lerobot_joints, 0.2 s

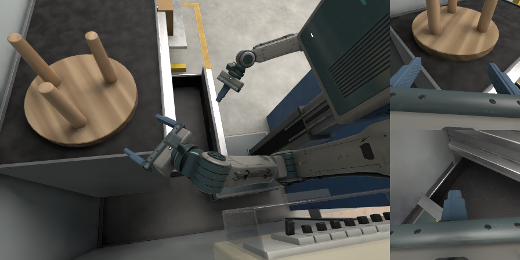R joints -41 12 116 55 -42 124, 281 -184 469, 56 53 -64, 61 -78 -12, 0. L joints 11 -7 118 36 -77 143, 597 73 757, 65 -65 -41, -71 -71 0, 110. Torso joints 931. Camera 548 277 1251, -15 -38 -91, -98 16 10
{"right_j1.pos": -40.7, "right_j2.pos": 11.6, "right_j3.pos": 116.1, "right_j4.pos": 55.2, "right_j5.pos": -41.6, "right_j6.pos": 124.2, "right_grip.pos": 0, "left_j1.pos": 10.8, "left_j2.pos": -7.1, "left_j3.pos": 117.5, "left_j4.pos": 36.3, "left_j5.pos": -77.3, "left_j6.pos": 142.5, "left_grip.pos": 100, "t1.pos": 930.6}

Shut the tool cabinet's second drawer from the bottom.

{"right_j1.pos": -44.3, "right_j2.pos": 12.1, "right_j3.pos": 105.6, "right_j4.pos": 68.0, "right_j5.pos": -31.3, "right_j6.pos": 108.7, "right_grip.pos": 0, "left_j1.pos": 10.8, "left_j2.pos": -7.1, "left_j3.pos": 117.5, "left_j4.pos": 36.2, "left_j5.pos": -77.3, "left_j6.pos": 142.5, "left_grip.pos": 100, "t1.pos": 930.6}
